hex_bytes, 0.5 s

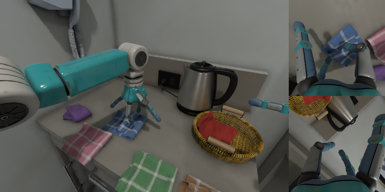R 318 158 238, 3 26 97, 0 -97 26, 18, tips 0 -16 123, 96 0 109, 0 16 123, -96 0 108. L -34 321 393, 0 100 1, -38 0 -93, 44, tips 0 29 123, 90 0 114, 0 -29 123, -96 0 108. Base. Head 17 32. Camera 507, 0 52 85, 100 0 0

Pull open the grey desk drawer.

800800800800800800DC880080080080080080080080080080080080084A801884800801B97A64800800800800800800800800800800800800800800800800800
